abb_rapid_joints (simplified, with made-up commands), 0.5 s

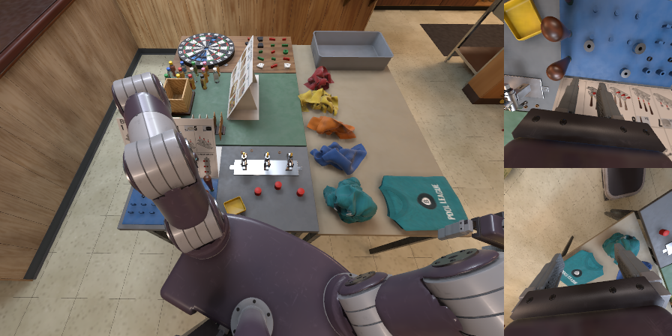R joints 43 24 -4 118 0 42 -43, 323 -433 360, 0 0 -100, 0 100 0, 94. L joints 50 21 56 87 2 15 -32, 270 439 156, 1 0 -100, -35 94 -1, 35. Torso joints 915. Base. Head 25 60. Camera 2 28 918, 45 21 -87, 42 -91 0
T_ROB_R: MoveAbsJ [43.0,24.1,-3.5,118.0,0.1,41.5,-43.1], v10, fine, tool0;
T_ROB_R: g_MoveTo 94.0;
T_ROB_L: MoveAbsJ [50.4,21.3,56.1,87.5,2.3,14.9,-32.0], v10, fine, tool0;
T_ROB_L: g_MoveTo 35.0;
Set_torso [915.4];
Set_base [0.0,0.0,0.0];
Set_head [24.9,60.1];

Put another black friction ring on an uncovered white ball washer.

T_ROB_R: MoveAbsJ [43.0,24.1,-3.5,118.0,0.0,41.4,-43.0], v10, fine, tool0;
T_ROB_L: MoveAbsJ [69.1,39.7,51.7,71.6,-1.1,16.5,-45.1], v300, fine, tool0;
Set_base [-0.1,-0.1,0.0];
